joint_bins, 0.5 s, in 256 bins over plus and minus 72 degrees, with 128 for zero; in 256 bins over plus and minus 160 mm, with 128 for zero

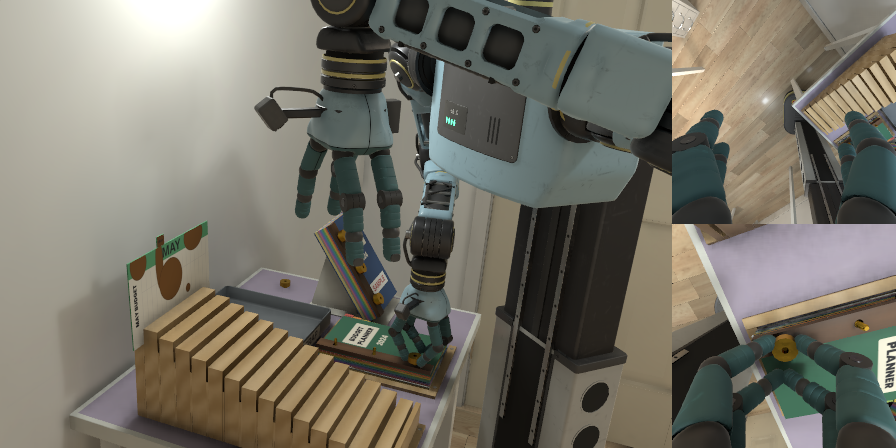R joints -39 29 -47 127 -12 -81 114, 97 -106 58, 0 0 -100, 51 -86 0, 15, tips 19 -14 130, 19 17 131, -19 5 126, -19 -6 127. L joints 98 58 -80 115 -79 103 -32, 416 219 443, 0 0 -100, 0 -100 0, 112, tips 19 66 131, 19 -66 131, -19 -66 131, -19 66 131. Torso joints 852. Base. Camera 681 778 663, -39 -86 -33, -92 40 6

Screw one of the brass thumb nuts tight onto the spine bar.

119 118 135 126 120 131 156 0 127 126 130 128 130 130 128 130 130 128 125 130 128 128 128 128 128 128 128 255 128 128 128 128 128 128 128 128 128 128 128 128 128 128 128 128
